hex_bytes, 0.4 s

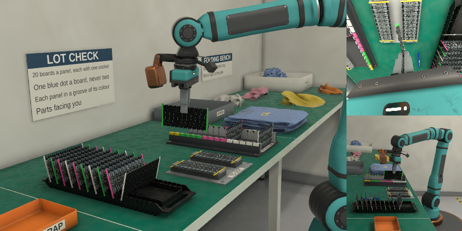R 29 218 1149, -4 100 6, -36 5 -93, 4. Camera 407, -1 20 98, 100 3 0

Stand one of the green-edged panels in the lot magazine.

75441B82F80E851D98FFF
